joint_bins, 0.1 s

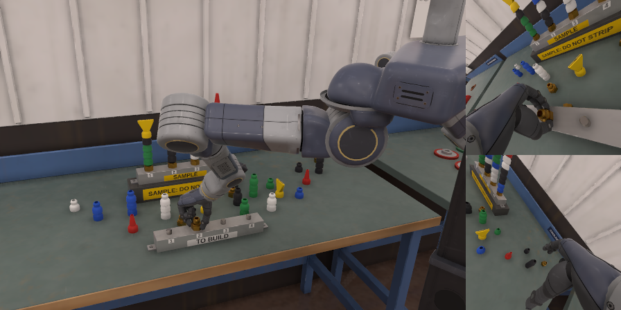R joints 94 60 -63 111 65 -86 2, 407 -417 1107, 0 0 -100, 100 0 0, 96, tips 15 -12 123, 24 105 124, 6 106 125, -10 40 66, -21 39 60. L joints 36 88 -132 96 30 -48 107, 519 185 907, 2 0 -100, -99 -12 -2, 22, tips 16 -27 124, 24 -64 125, 6 -64 125, -9 -40 60, -21 -40 54. Torso joints 685. Base. Camera -220 866 1555, 61 -68 -40, -74 -67 2

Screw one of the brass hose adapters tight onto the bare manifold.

128 128 128 128 128 128 128 255 128 128 128 128 128 128 128 128 128 128 128 128 128 128 128 129 136 117 120 119 172 109 15 128 127 128 128 128 128 129 129 128 128 128 128 128 128 128 128 128 128 128
